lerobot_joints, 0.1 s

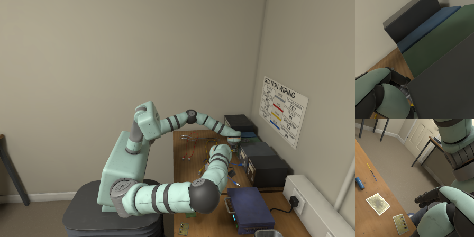R joints 127 56 -93 106 -97 138 5, 420 -157 170, 6 -16 -98, -94 -34 0, 81, tips 13 -10 103, 18 89 104, 3 90 105. L joints 115 53 -115 63 -126 95 -77, 702 363 46, 18 1 -98, 4 -100 0, 8, tips 11 -29 104, 19 -50 105, 6 -49 104. Torso joints 104. Base. Camera 321 -756 822, 0 91 -42, 100 -2 -4
{"right_j1.pos": 127.5, "right_j2.pos": 56.2, "right_j3.pos": -93.4, "right_j4.pos": 106.3, "right_j5.pos": -96.6, "right_j6.pos": 138.2, "right_j7.pos": 5.0, "right_grip.pos": 100, "right_thumb_x.pos": 12.7, "right_thumb_y.pos": -10.4, "right_thumb_z.pos": 103.3, "right_index_x.pos": 17.8, "right_index_y.pos": 89.0, "right_index_z.pos": 104.3, "right_middle_x.pos": 3.4, "right_middle_y.pos": 89.7, "right_middle_z.pos": 105.3, "left_j1.pos": 115.1, "left_j2.pos": 53.0, "left_j3.pos": -115.5, "left_j4.pos": 63.3, "left_j5.pos": -126.1, "left_j6.pos": 94.6, "left_j7.pos": -76.9, "left_grip.pos": 10, "left_thumb_x.pos": 11.2, "left_thumb_y.pos": -29.4, "left_thumb_z.pos": 103.9, "left_index_x.pos": 19.1, "left_index_y.pos": -50.2, "left_index_z.pos": 104.9, "left_middle_x.pos": 5.8, "left_middle_y.pos": -49.5, "left_middle_z.pos": 104.3, "t1.pos": 104.0, "forward.pos": 0.0, "left.pos": 0.0, "turn_left.pos": 0.0}

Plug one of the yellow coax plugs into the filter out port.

{"right_j1.pos": 127.5, "right_j2.pos": 56.1, "right_j3.pos": -93.6, "right_j4.pos": 105.9, "right_j5.pos": -96.8, "right_j6.pos": 138.3, "right_j7.pos": 4.5, "right_grip.pos": 100, "right_thumb_x.pos": 12.6, "right_thumb_y.pos": -10.3, "right_thumb_z.pos": 103.3, "right_index_x.pos": 17.8, "right_index_y.pos": 89.0, "right_index_z.pos": 104.3, "right_middle_x.pos": 3.4, "right_middle_y.pos": 89.6, "right_middle_z.pos": 105.3, "left_j1.pos": 114.4, "left_j2.pos": 51.6, "left_j3.pos": -115.1, "left_j4.pos": 60.5, "left_j5.pos": -125.8, "left_j6.pos": 94.1, "left_j7.pos": -78.0, "left_grip.pos": 0, "left_thumb_x.pos": 24.2, "left_thumb_y.pos": -57.1, "left_thumb_z.pos": 89.5, "left_index_x.pos": 17.0, "left_index_y.pos": -34.4, "left_index_z.pos": 98.1, "left_middle_x.pos": 4.4, "left_middle_y.pos": -36.2, "left_middle_z.pos": 97.4, "t1.pos": 103.9, "forward.pos": 0.0, "left.pos": 0.0, "turn_left.pos": 0.0}
